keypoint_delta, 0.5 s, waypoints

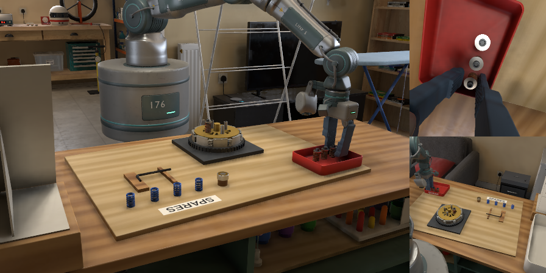R 363 399 1086, 0 100 0, -50 0 86, 27. Base. Camera 431, 0 32 95, 100 -1 0

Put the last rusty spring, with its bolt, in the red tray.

R500482500499499500499499500 B500500500
